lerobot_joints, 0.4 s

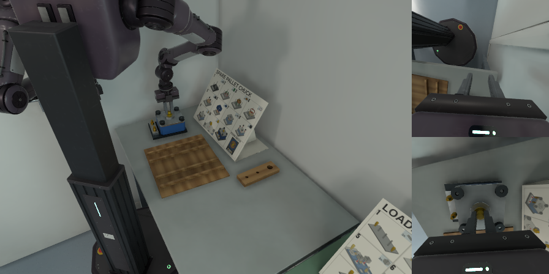R joints 56 21 -97 76 -63 -26 -75, 411 -71 858, 0 0 -100, 59 -81 0, 16. L joints -43 0 4 130 -34 -86 -14, 228 202 940, 0 0 -100, 70 71 0, 37. Torso joints 924. Base. Camera -671 -554 1590, 76 21 -61, 24 -97 -2
{"right_j1.pos": 55.8, "right_j2.pos": 20.9, "right_j3.pos": -96.8, "right_j4.pos": 76.4, "right_j5.pos": -62.8, "right_j6.pos": -26.4, "right_j7.pos": -74.8, "right_grip.pos": 15, "left_j1.pos": -43.3, "left_j2.pos": -0.4, "left_j3.pos": 3.8, "left_j4.pos": 129.7, "left_j5.pos": -34.2, "left_j6.pos": -85.6, "left_j7.pos": -13.5, "left_grip.pos": 33, "t1.pos": 924.0, "forward.pos": 0.0, "left.pos": 0.0, "turn_left.pos": 0.0}

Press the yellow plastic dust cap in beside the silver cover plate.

{"right_j1.pos": 55.3, "right_j2.pos": 20.3, "right_j3.pos": -97.2, "right_j4.pos": 75.1, "right_j5.pos": -61.7, "right_j6.pos": -26.3, "right_j7.pos": -75.7, "right_grip.pos": 0, "left_j1.pos": -43.2, "left_j2.pos": -0.5, "left_j3.pos": 3.9, "left_j4.pos": 129.6, "left_j5.pos": -34.3, "left_j6.pos": -85.7, "left_j7.pos": -13.6, "left_grip.pos": 33, "t1.pos": 923.9, "forward.pos": 0.1, "left.pos": 0.0, "turn_left.pos": 0.0}
